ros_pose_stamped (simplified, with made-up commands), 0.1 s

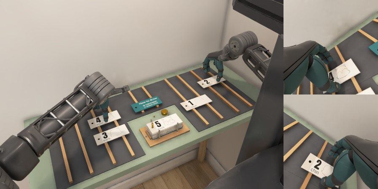R 698 -325 872, 2 0 -100, 99 11 2, 61, tips 15 9 124, 24 85 126, 6 85 125, -10 41 66. L 637 171 872, 2 1 -100, -99 -12 -2, 61, tips 15 -9 124, 24 -85 125, 7 -85 126, -10 -40 66. Base. Camera -22 193 1469, 75 -20 -63, -31 -95 -6
right_pose: {position: {x: 0.6978, y: -0.3252, z: 0.8717}, orientation: {x: 0.666, y: 0.746, z: 0.009, w: 0.008}}
right_gripper: {position: 0.0610}
right_thumb: {thumb_x: 0.0147, thumb_y: 0.0089, thumb_z: 0.1240}
right_index: {index_x: 0.0241, index_y: 0.0851, index_z: 0.1256}
right_middle: {middle_x: 0.0062, middle_y: 0.0847, middle_z: 0.1254}
right_ring: {ring_x: -0.0098, ring_y: 0.0405, ring_z: 0.0658}
left_pose: {position: {x: 0.6370, y: 0.1711, z: 0.8723}, orientation: {x: -0.749, y: 0.662, z: -0.006, w: 0.010}}
left_gripper: {position: 0.0610}
left_thumb: {thumb_x: 0.0147, thumb_y: -0.0088, thumb_z: 0.1241}
left_index: {index_x: 0.0237, index_y: -0.0849, index_z: 0.1254}
left_middle: {middle_x: 0.0065, middle_y: -0.0848, middle_z: 0.1257}
left_ring: {ring_x: -0.0097, ring_y: -0.0401, ring_z: 0.0661}
base: {forward: 0.0000, left: 0.0000, turn_left: 0.000}

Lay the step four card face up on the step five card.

right_pose: {position: {x: 0.6978, y: -0.3251, z: 0.8717}, orientation: {x: 0.666, y: 0.746, z: 0.009, w: 0.008}}
right_gripper: {position: 0.0616}
right_thumb: {thumb_x: 0.0146, thumb_y: 0.0089, thumb_z: 0.1240}
right_index: {index_x: 0.0240, index_y: 0.0855, index_z: 0.1256}
right_middle: {middle_x: 0.0062, middle_y: 0.0848, middle_z: 0.1255}
right_ring: {ring_x: -0.0098, ring_y: 0.0405, ring_z: 0.0659}
left_pose: {position: {x: 0.6370, y: 0.1709, z: 0.8623}, orientation: {x: -0.750, y: 0.662, z: -0.009, w: 0.007}}
left_thumb: {thumb_x: 0.0148, thumb_y: -0.0091, thumb_z: 0.1241}
left_index: {index_x: 0.0236, index_y: -0.0845, index_z: 0.1254}
left_middle: {middle_x: 0.0065, middle_y: -0.0844, middle_z: 0.1257}
left_ring: {ring_x: -0.0097, ring_y: -0.0401, ring_z: 0.0662}
base: {forward: 0.0000, left: 0.0001, turn_left: 0.000}
